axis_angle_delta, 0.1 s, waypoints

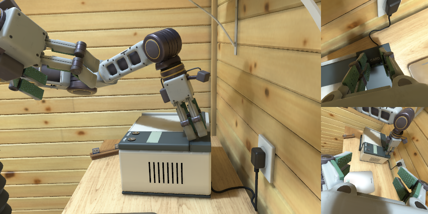R 452 -37 344, 41 68 -61, 91 -36 22, 112. L 700 169 178, 34 -5 -94, -13 -99 0, 36. Camera 625 -514 414, -2 97 -25, 100 1 -4

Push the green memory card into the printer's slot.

right position: 0.0 0.0 0.0; rotation: -0.09 -0.99 0.04 0.1
left position: 0.0 0.0 0.3; rotation: 0.85 0.49 -0.20 0.1
